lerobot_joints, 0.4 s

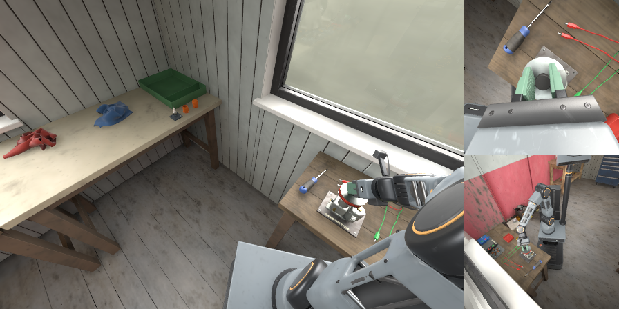R joints 38 1 133 46 35 91, 396 -166 960, 50 13 -85, 26 -97 0, 27. Torso joints 451. Base. Head 12 49. Camera 16 183 1476, 64 14 -75, 21 -98 0
{"j1.pos": 38.4, "j2.pos": 0.7, "j3.pos": 133.2, "j4.pos": 46.1, "j5.pos": 35.1, "j6.pos": 90.6, "grip.pos": 28, "t1.pos": 451.1, "forward.pos": 0.0, "left.pos": 0.0, "turn_left.pos": 0.0, "pan.pos": 11.9, "tilt.pos": 49.0}

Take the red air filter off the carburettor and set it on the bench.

{"j1.pos": 38.3, "j2.pos": 0.2, "j3.pos": 133.0, "j4.pos": 45.3, "j5.pos": 35.7, "j6.pos": 91.6, "grip.pos": 0, "t1.pos": 451.0, "forward.pos": 0.1, "left.pos": 0.0, "turn_left.pos": 0.0, "pan.pos": 11.9, "tilt.pos": 49.0}
